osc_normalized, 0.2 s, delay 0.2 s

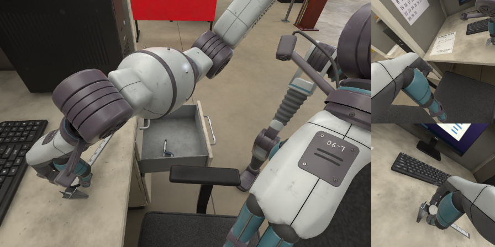R 811 -378 371, -1 1 -100, 49 -87 -1, 29, tips 21 32 153, 30 82 155, 6 81 155. L 679 -27 502, 0 0 -100, -100 0 0, 119, tips 21 13 152, 30 -130 154, 6 -130 154. Camera 823 -57 782, -56 -42 -71, -63 77 4

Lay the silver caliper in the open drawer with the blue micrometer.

[-0.051, 0.006, 0.011, 0.000, 0.000, 0.000, 0.77, 0.000, 0.000, 0.000, 0.000, 0.000, 0.000, 0.000, 0.000, 0.000, 0.000, 0.000, 0.000, 0.000, 0.000, 0.000, -1.00, 0.000, 0.000, 0.000, 0.000, 0.000, 0.000, 0.000, 0.000, 0.000]
